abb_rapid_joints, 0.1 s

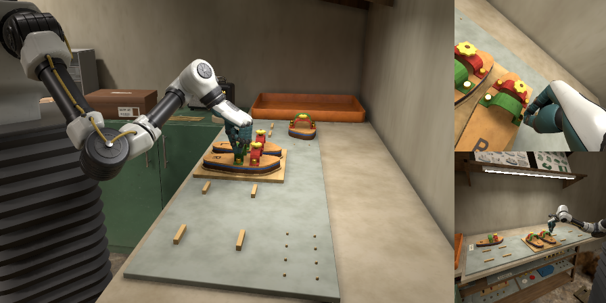R joints 6 41 119 11 -99 60, 419 -447 97, 0 0 -100, 63 -77 0, 0, tips 13 41 125, 17 51 126, 6 44 69, -10 41 61, -22 40 55. Torso joints 349. Base. Camera -226 -1183 429, 60 73 -33, 77 -64 -1
MoveAbsJ [5.7,41.3,119.0,11.1,-99.4,60.3], vmax, fine, tool0;
g_MoveTo 0.0;
Set_thumb [12.9,41.2,124.9];
Set_index [16.8,51.0,125.5];
Set_middle [6.1,43.6,68.8];
Set_ring [-10.0,41.1,61.1];
Set_little [-21.9,39.6,55.3];
Set_torso [349.2];
Set_base [0.0,0.0,0.0];

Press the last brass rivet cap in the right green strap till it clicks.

MoveAbsJ [5.7,41.3,118.9,11.1,-99.3,60.3], vmax, fine, tool0;
g_MoveTo 0.3;
Set_thumb [14.9,46.1,123.5];
Set_index [16.7,47.9,124.5];
Set_middle [6.1,43.6,68.5];
Set_ring [-9.9,41.1,60.9];
Set_little [-20.8,40.2,55.2];
Set_base [-0.1,0.0,0.0];
